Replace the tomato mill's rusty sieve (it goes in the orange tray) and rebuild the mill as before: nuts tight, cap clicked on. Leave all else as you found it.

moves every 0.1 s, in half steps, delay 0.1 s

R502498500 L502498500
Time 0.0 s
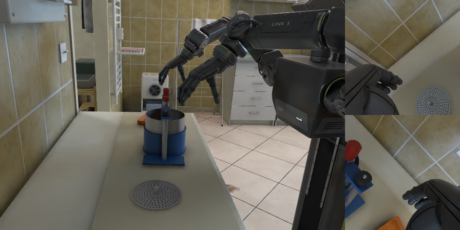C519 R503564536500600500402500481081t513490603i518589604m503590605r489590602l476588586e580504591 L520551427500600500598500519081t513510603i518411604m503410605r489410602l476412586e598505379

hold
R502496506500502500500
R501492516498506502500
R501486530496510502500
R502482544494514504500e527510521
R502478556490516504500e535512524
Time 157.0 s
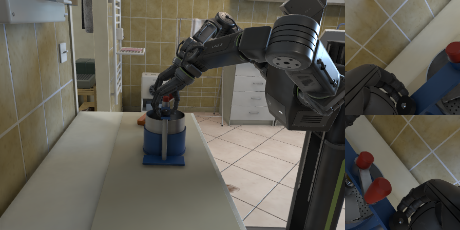C519 R497571513500600502409501460034t512516604i518563606m503562605r490564603l476565591e556506582 L498571464501600501599499510032t513483604i518438605m503438605r490438603l477436592e565511403

R499496504497380503500t500504500i500494499m500495500r500494499l501494500 L502496502497380503500t499495500i499505500m500505500r500506500e476432632
R498496502497410503500t500504500i500495500l500494500 L504496501497410503500i500505500m500505500r500506500l500504500e489442617
R500496502496448501500t500504500i500497500m500495500r500495500l500495500 L504496499498446502500t500496500i500505500m500505500l500505500
R503498497498484500500i500501500 L503498497498484500500i500503499m500501499r500504500l500506500
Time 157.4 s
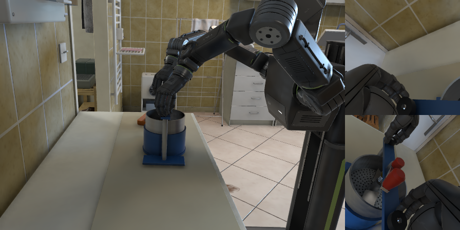C519 R497571514498600501451500413026t513519604i518559605m503558605r490558602l477559591e553520592 L498571464500600501574500568024t512479604i518442606m503442605r490444603l477440592e561500422

R503500497498540500500t500503500 L503498497500538500500t501491498i500506499m500502499e513498477
R503498497500590500500t500499500i500499500m501500500r500498500l500499500 L506500499500590498500t502485495i500508497m500503498e517530412
R505498497498624500500t501505499i500496499m501499499r500499500 L506498499500624500500t501484495m500504499e519568365
R503496497498638502500t501512497i500492499m500497499r500497500l500497500e517410429 L503498495500640500500t501484495i499509497e523592354
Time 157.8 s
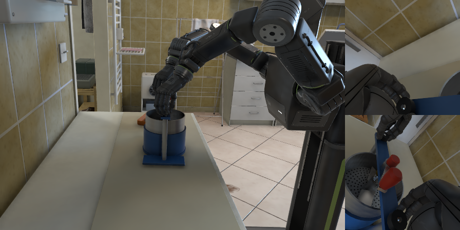C519 R497572514499600501431501427024t512521604i518559605m503556605r490555602l477556591e554517592 L498571464501600500588499548020t513476604i518444605m503442605r490447603l477445592e562499421

R502498498497644505500t502518495i499490498m500494498 L501498496500646502500t500486495m501506498
R500496500497646505500m500493498 L501498496501646504500t500485495i499511497m501507498r500501500l500502500
R498496502497648507500i499490497m501491497r500498500l500498500 L502498498501646504500
R498496502499642504500t501516495i500489497e485468370 L499496496503642503500
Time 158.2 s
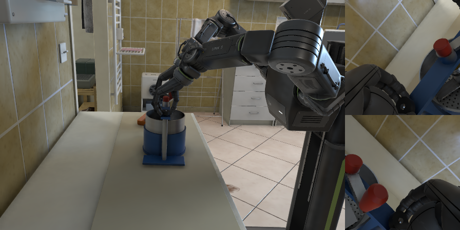C519 R497572513500600500400500500021t513524604i517558605m503556605r490552602l477554591e556504579 L498572464502600499595498469020t513475604i518444605m504443605r490448603l477446592e566513400

R500496502501620504500m500492498 L498496498503620503500
R502496502501590504500t500518494i500491498m500493498 L498496498505592505500
R502496502500554502500 L498496500505556503500
Lt497484495m500505499
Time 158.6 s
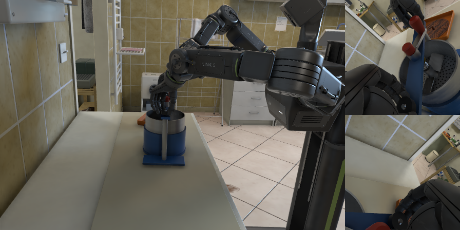C519 R497571513499600500420499560020t513523604i518556605m503556606r490551602l477552591e554500561 L498571463500600500557500418020t515476604i518444605m504444605r490448603l477447592e565525394

R503498503500510500500t501512497i499494499m500494498
hold
Rt501514496i499493498
Rt501515495i499492497m501493497
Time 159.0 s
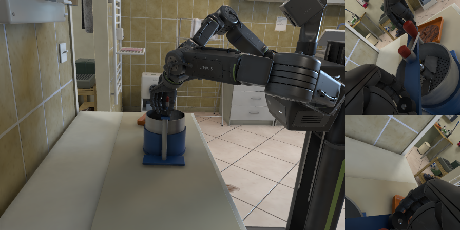C519 R497571513499600500425499566021t513523604i518557606m503556606r490551602l477552591e554500558 L498571463500600501551500414020t515476604i518444605m503444605r490448603l477447592e564527394

Rt500508498i500496499m500497499 Lt498491498i500505499m500502499
R501498504500498500500t500499500i500500501m499500500 L500498502500498502500t500499500i500500501m500500501
R501498504500476500500i500501500m500501500r500501500l500501500 L500498502498476500500t500501500i500499500m500499500r500499500l500499500e507480503
R501498504502440500500t500499500i500502500m500502500r500502500l500502500 L500498502498440500500t500501500i500498500m500498500r500498500l500498500
R503498503502408500500t500499500i500503500m500503500r500503500l500503500e513500577 L500498502500408500500t499502499i500498499m500498499r500497500l500497500
R503498503502390500500t499498500i500503500m500503500r500504500l500504500 L503498503500392500500t499502500i500498500m500497500r500496500l500496500
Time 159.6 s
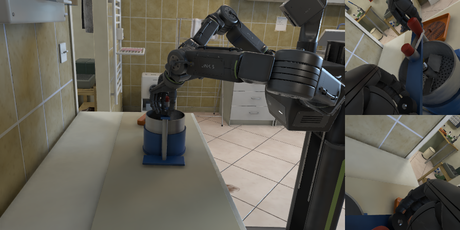C519 R497571513499600501417499556025t513520604i518558606m503557606r490552602l477553591e554500561 L498571463500600500561500421024t516478604i518442605m503442606r490447603l477446592e565524394

R505498503500384500500t499495500i500504500m500505500r500510500l500510500 L503496503502384502500t499506500i499496500m500496500r500491500l500491500
R504498501500382500500t499496500e508538603 L503496503500382502500t498505500r500491500l500491500
R502500502500380500500t500498500 L500496502500380502500t498503500i500498500e475456561
R500498502500380502500l500503500 L500496500500380502500m500499500
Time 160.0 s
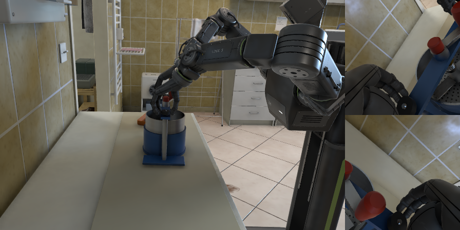C519 R497571513499600501400499496034t512516604i518562606m503562606r490561602l477562591e556503577 L498571464501600500596499473032t514483604i517438605m503438605r490439603l476438592e567513399

R500498502500380502500m501500499r500501500 L500498500500380502500e461458591
R500498502500380502500 L500498502498380502500e468440616
R500498502498392500500t500505500i499493500m500494500r500495500l500494500 L502498502498392500500t499495500i500505500m500505500r500506500l500504500e478434624
R502498500498414500500m500495500r500495500 L504496499498414500500e490444611
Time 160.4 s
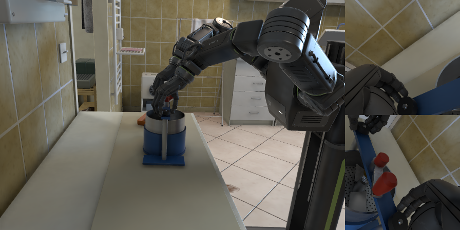C519 R497571513499600502425501434034t513516604i518563606m504563605r490563602l477565592e555513590 L498571463500600501592499539034t513484604i518437605m503437605r490436603l477435592e562506412

R502496500496442501500t500505500i500493499m500495500r500495500l500494500 L503496497498442500500i500505500m500505500r500506500l500504500
R503498497498472500500t500504500i500498499m500496500r500496500l500497500 L503496497498468500500t500496500i500504500m500504500r500504500l500505500
R503498497498514500500t500501500i500497499m500499500r500495500l500496500 L503498497i500501500
R503498497500564500500t501513497i500491498m500497499r500494500l500495500 Lt501491498i499505499m500502499r500505500l500506500
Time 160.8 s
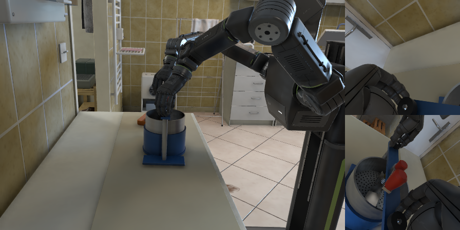C519 R497571513498600501456500410024t513521605i518557605m503557605r490557602l477558592e552523593 L498571463500600500570500572024t512479604i518442606m503443606r490443603l476440592e561499426

R503498497498604500500t503525491i499484496m500494498e529406465 Lt502482495i499510497m500504498
R503498497498626500500t505533485i499480493m500492496 Lt503477491i499513495m500506497
R503498497497636503500e514414423 Lt502478492
R502498498497638505500t506531486i499478492m501490496r500498500l500497500 Lt502477491i499516495m501508497r500502500l501502500e501498504
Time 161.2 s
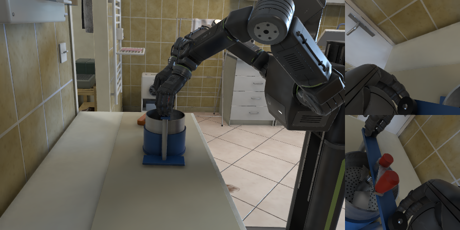C519 R497571513500600501420501440020t511523604i518556606m503555605r490551602l476553592e556511588 L498571464500600500568500573021t513477604i518443605m503444605r490448603l476446592e560498427

R500496498499640504500t507528489i499479493m501490497 Lt503474490i499518495m501509497
R500496500499640504500t508524491i498482494m501491497 Lt503471488i499519494m501510497
R500496500501626504500t509518494i498486496m500494498e488472382 Lt503469486i499520493
R502496500501598504500t511514496i497490497m499495499 Lt503471488i499518494
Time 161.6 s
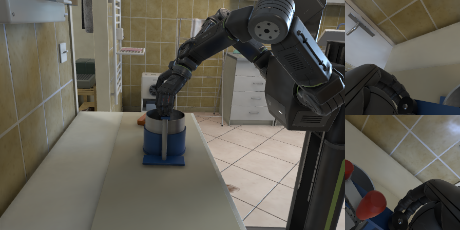C519 R497571513500600500401500514019t507524604i520555606m504556605r490549602l476550592e556502573 L498571464500600500568500573020t513477604i518443605m503444605r490450603l477448592e561498427

R504498501500564502500t510510498i498493498m499495499 Lt502476491i500514496m500507498
R505498505500534502500t508507499i498495499m500496499 Lt501481494i500511497m500504499
Rt506505499i498495499 Lt500486496i500508498m500503499
Rt504504499i498496499 Lt499489497i499505498m500501499
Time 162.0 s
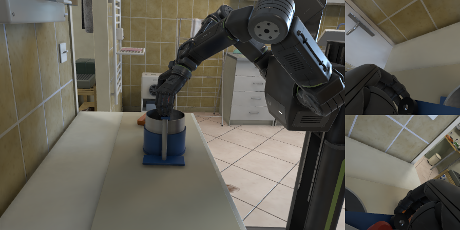C519 R497571512498600500416498555021t511523604i519554606m503558606r490549602l476550592e554500561 L498571463500600500568500573020t513478604i518445605m503446605r490450603l477448592e561498427

Rt501503500i498497499m500496499 Lt499492498i499504499
Rt499503499m500495498 Lt499493498i499503499m501500500
Lt500486497i499506499m500502500
R504498501502500498500t499502500i500498500m501500500 Lt501478493i499511497m500505499
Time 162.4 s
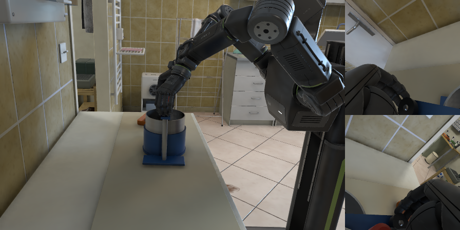C519 R497571513497600500418497557021t516522605i518556606m503556606r490549602l476550592e555499560 L498571463500600500568500574022t513479604i518444605m503445605r490450603l477448592e561498427

R504500501502490498500t499500500i501499500m500503501r500501500l500501500 Lt502470488i499516495m500508497
R504500501502454498500t499500500i501500500m500504501r500502500l500502500 Lt502472489m501507497
R502500502502412498500t498499499i501500499m500504500r500503500l500503500e509508578 Lt501475491r500501500l500502500
R502500502502380498500t498498499i500501499m500503500r500503500l500503500 Lt500478493i500514496m501506498
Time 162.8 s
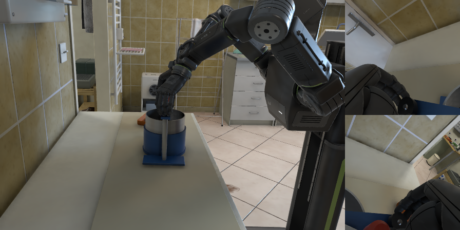C519 R497571513498600501414498551024t517521605i519557606m503558606r490550602l476551592e555499562 L498571463500600500568500573020t513477604i518444605m503445605r490450603l477448592e561498427

R504498501502366498500t498495500i500506499m500505500r500507500l500507500 Lt500481494i500512497
R504498499502360500500t498494501i499507500m500503500r500511500l500511500e505554616 Lt499486496i499509498m500505499
R504498499502360500500t498497501i499505500l500510500 Lt499490497i499507498m500504499
R502496500500360502500t498499500i499501500m500500499 Lt499492498i499506498m500503499
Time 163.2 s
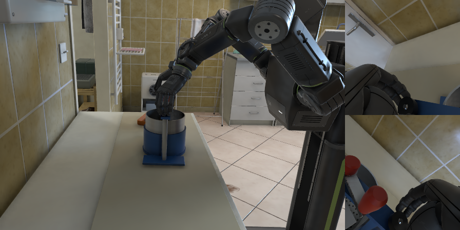C519 R497571513500600501401500483033t515517604i519562605m503563606r490558602l476559592e556504580 L498571463500600500568500573021t513477604i519444606m504445606r490451603l477450592e561498427

R500496500498364502500t498506500i499496500m500496500r500496500l501496500 Lt499494499i499505499
R498496500497388503500t499507500i499494500m500494500r500495500 Lt499492499i499506499
R498496500497418503500i500494500r500495500l500495500 Lt500487497i499509498m500504499
R500498500497452503500t500502500r500496500l500496500 L504500499500502500500t499490497i499507498m500503499
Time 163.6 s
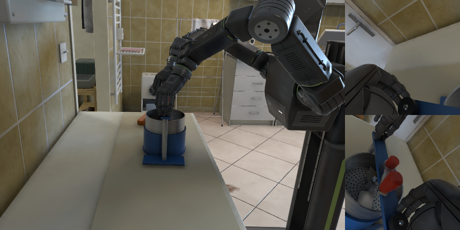C519 R497571513499600502440502420028t513520605i518560606m503560606r490559602l477560592e554518591 L498571463500600500568500573022t512478605i518443606m503445606r490451603l477450592e561498427

R502498498t500509498i500496499m500499499r500496500l500496500 L503500497500510500500t499492498i499506498
Rt502522493i499490497m500496498 L503500497500542500500t499495499i500505499
Rt503533485i499484494m500492496 L503500497500580500500t499492499i500506499
R502498498500498500500t504532485i499483494 L504500499502608500500t499488497i500509498m501504499e519554383
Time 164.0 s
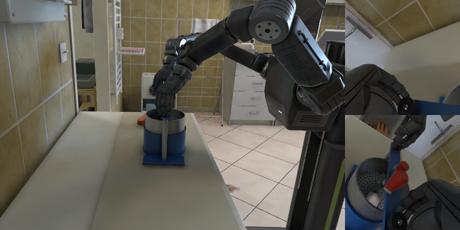C519 R497571513498600501458500409022t513522604i518557605m503557605r490554602l477556592e552524593 L498571463500600500573500568022t513478604i518443606m503445606r490451603l477450592e561498425

Rt504532485i500481493m500491497r500498500l500498500e499496494 L503500497502620500500t499486496i499510497m501505498e520574370
Ri500480493 L503500495500622502500t498490497i499508498m501505498
R501496496t503531486 L503498495501620504500t497494498i499506498m500504498
Rt502528488i499484495m501494498 L501498496501600504500i500506499m500504499
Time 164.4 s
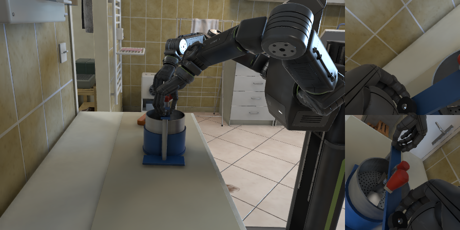C519 R497571513498600501458500409019t513524604i519557605m503555604r490553602l477554592e552524593 L498571464501600500599499512020t514477604i518444606m503444606r490451603l477450592e565507407

Rt501523491i498487496m501496499 L501498496503576503500t494492498i500507498
Rt501518494i499490497m501497499 L501498496502546502500t493487496i500510497m501506498
Rt500514496i499492498m500498500 Lt492486495i500511497
Rt500512497i500493499 Lt491487496i500510497
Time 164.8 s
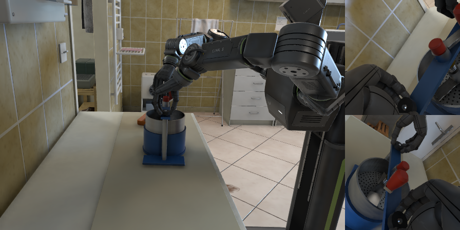C519 R497571513498600501458500409020t513524604i518557605m503555605r490552602l477553592e552523593 L498571464500600500594500465020t517477604i518444606m503445606r490451603l477450592e568515397

Rt500511497m500499499
Rt500511497i499493498m501499499
Rt500510497
Rt500512497i499492498 Lt495493498i500505499m500503499
Rt501519494i500489497m500496499 L501498496500498500500t500499500i500499500m500500501
Rt502526490i500485495m500494498 L501498496500476500500t500501500m500499500r500499500l500499500e497482515
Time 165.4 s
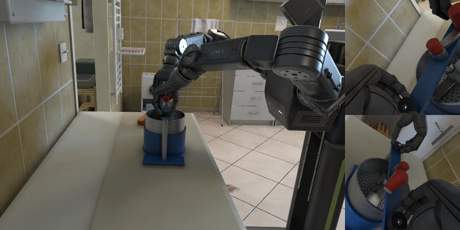C519 R497571513498600501458500409021t513523604i517557605m504556604r490552602l477553592e552523592 L498571464500600500592500461020t517477604i518444606m503445605r490451603l477450592e568516397

Rt502530487i500484494m500494498 L502500498500438500500t499502500i500499500m500498500r500498500l500498500e487472534
Rt502529488 L502500500500406500500t498502500i500498500m500497499r500497500l500497500e472470551
Rt502527489i499485495 L502498500500386500500t499503500i500497500m500497500r500496500l500496500
Rt502525490i499486495m501496498 L502496500500380502500t498505500i500495500m500495500r500490500l500492500e461454591
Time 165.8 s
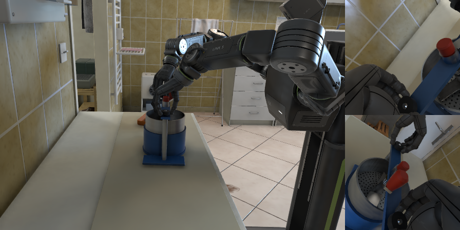C519 R497571513498600501458500409019t513524604i518556605m503555604r490552602l477553592e552523593 L498571463501600500599499488024t518479604i519441606m503442606r490449603l477448592e566512401

Rt501522492i499489497m501497499 L502498500498376502500t497505500i499497500r500489500l500488500e466438616
Rt501519494i499490497 L502498498498388502500t495498500i499503500m501502500r500500499l500499500e477432628
Rt500517494m500497499 L502496498497410503500t497487498i499509499m501506499e489442615
R503498495500502500500t500516495i499490497m500498499 L503496495498440502500t498497500i500503500m500503500r500503500l500500499e496460583
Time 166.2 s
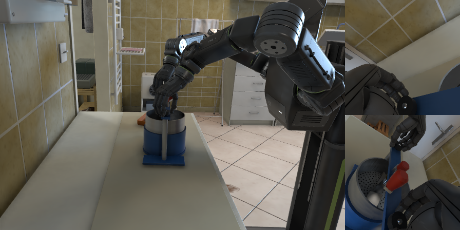C519 R497571513498600501458500409020t513523604i518557605m504555604r490552602l477553592e552523592 L498572463501600501585499553032t515483604i518438606m503439606r490440602l477439592e561503417

R501498496500504500500t500515495i500491497 Lt500498500i500502500m500501500r500503500l500503500
R501498496500526500500t500516495i500490497m500497499 L503496495t502485496i500509498m500503499r500504500l500504500
R501498496500562500500t501523492i500487496m500495499 L502498498500496500500t503472489i499516495m500507497
R503498495498594500500t503531487i499483494m500493498 L502498498t503474490r500502500
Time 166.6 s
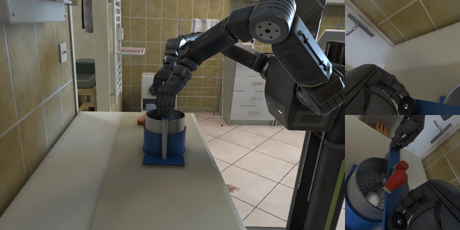C519 R497571513499600501455500411020t513523604i518556605m503555604r490552602l477553592e552522592 L498571463499600500569500573023t513478604i518442606m504443605r490446602l477444592e561498427

R503498497498614502500t505532486e528402449 Lt503474490i499515495
R502496498498620502500t508530487 Lt503472488i499517494m501507498
R500496498498624502500t512526490i498487496e505432421 Lt503469486i499519493m501508497
R498496500499612504500t515521493i498490497m500493498 Lt503471487i499517493m500507497
